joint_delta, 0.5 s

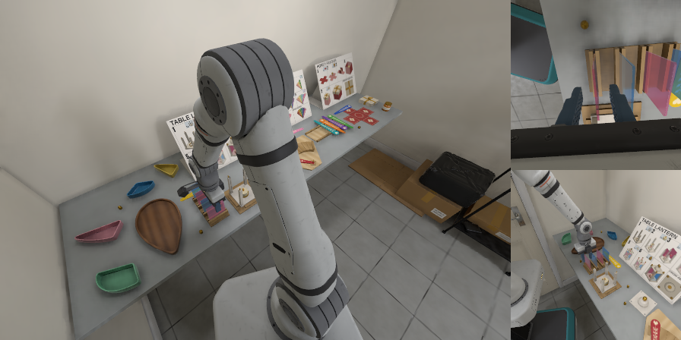R joints -26 24 126 0 31 91, 435 181 103, 0 0 -100, 91 41 0, 36. Torso joints 485. Base. Head -14 47. Camera 1 131 736, 66 -17 -73, -24 -97 0

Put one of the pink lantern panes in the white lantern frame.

R500505500500495500489
